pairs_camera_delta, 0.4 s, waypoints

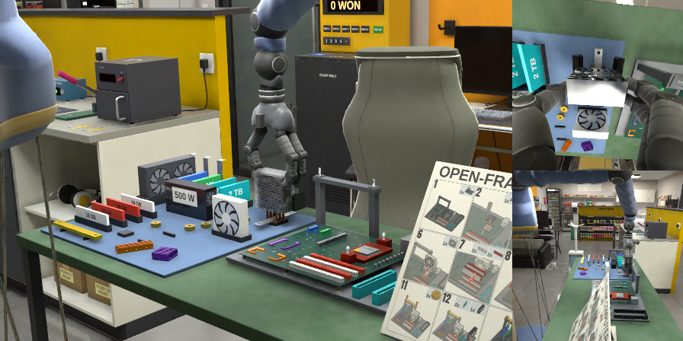R 43 12 1865, 4 97 24, 72 14 -68, 88, tips 0 -57 177, 15 53 178, -15 53 178. Base. Camera 577, -4 -97 -24

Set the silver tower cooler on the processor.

position x=+0 y=-8 z=-2 rotation rx=-0.3 ry=+0.6 rz=-0.2 grip=-17 thumb thumb_x=+0 thumb_y=+24 thumb_z=-3 index index_x=+0 index_y=-20 index_z=-2 middle middle_x=+0 middle_y=-20 middle_z=-2 | base forward=+0 left=+0 turn_left=+0.0
